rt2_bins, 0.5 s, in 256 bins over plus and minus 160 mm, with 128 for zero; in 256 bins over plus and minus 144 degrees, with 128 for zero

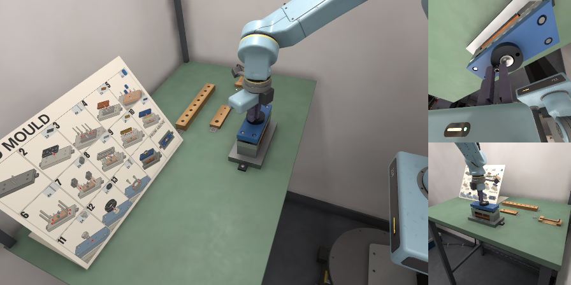R 584 54 124, 0 0 -100, -43 -90 0, 9. Camera 440 576 570, 33 -62 -71, -91 -41 -6

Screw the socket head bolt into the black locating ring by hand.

0 126 131 128 128 128 77 232
